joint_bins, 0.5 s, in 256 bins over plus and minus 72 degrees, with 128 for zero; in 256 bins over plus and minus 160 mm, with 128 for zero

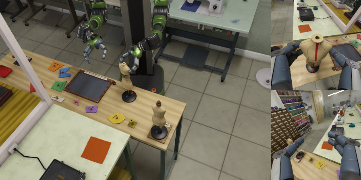R joints 5 14 100 72 -57 41, 750 -161 427, 98 15 -14, 12 -98 -14, 66, tips 0 -42 146, 12 41 147, -12 41 147. L joints -7 20 83 64 -85 39, 686 -17 283, 65 -55 -52, -65 -76 1, 67, tips 0 42 145, 12 -43 146, -12 -41 146. Torso joints 816. Base. Camera 1709 183 1338, -62 -10 -78, -5 100 -8

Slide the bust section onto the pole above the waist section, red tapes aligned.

128 128 128 128 128 128 134 128 128 128 128 128 128 128 128 128 128 128 123 129 130 123 117 128 141 130 128 117 129 128 117 130 128 128 128 128
